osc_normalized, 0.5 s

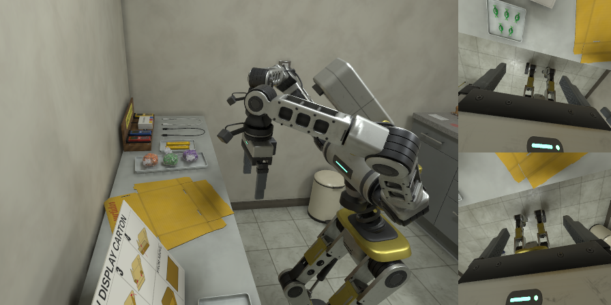R 382 -128 314, 0 0 -100, 0 -100 0, 110. L 464 168 331, 0 0 -100, 0 -100 0, 110. Base. Camera 667 815 733, -19 -88 -44, -98 18 5

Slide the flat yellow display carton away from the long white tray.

[0.359, -0.128, -0.316, 0.007, -0.098, 0.000, -0.89, 0.191, -0.258, -0.342, -0.125, -0.057, 0.251, -0.44, 0.000, 0.000, 0.000]
